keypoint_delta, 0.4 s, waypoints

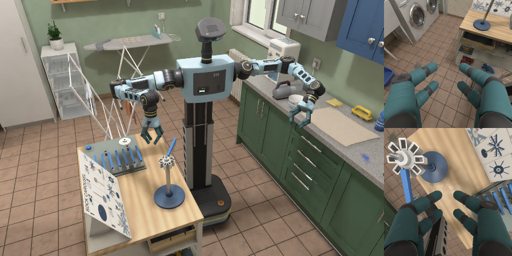R -203 843 1109, -1 99 -14, -99 2 17, 17, tips 19 -17 131, 19 16 131, -19 17 131, -19 -18 131. L 549 825 1226, -54 64 -54, -71 0 70, 34, tips 18 25 131, 19 -25 131, -19 -25 131, -19 25 131. Base. Camera 1155, 0 57 82, 100 1 0

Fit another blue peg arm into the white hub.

R333564549550486491541498469t500500500i500501500m500500500r500500500 L500500500497500503504500496i500500500m500500500r500500500 B500500500
